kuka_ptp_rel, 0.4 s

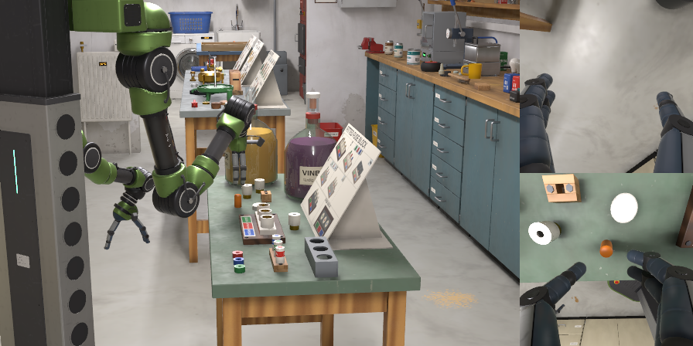R joints 8 8 126 -151 102 -33, 498 -227 837, 0 0 -100, -78 -63 -1, 52, tips 0 -35 145, 12 34 146, -12 34 146. L joints 2 26 45 -20 -106 -31, 531 275 527, 0 0 -100, -88 48 0, 126, tips 0 75 145, 12 -74 147, -12 -74 147. Torso joints 474. Base. Camera -1448 -1492 1415, 83 50 -24, 52 -86 -1

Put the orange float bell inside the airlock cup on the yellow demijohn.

R: PTP_REL {A1 -0.39, A2 -2.98, A3 -3.25, A4 -0.95, A5 -5.17, A6 -2.75}
R: GRIP(40.9)
R: SET_thumb({thumb_x 0.0, thumb_y 5.7, thumb_z -0.4})
R: SET_index({index_x 0.0, index_y -6.7, index_z 0.0})
R: SET_middle({middle_x 0.0, middle_y -6.5, middle_z 0.0})
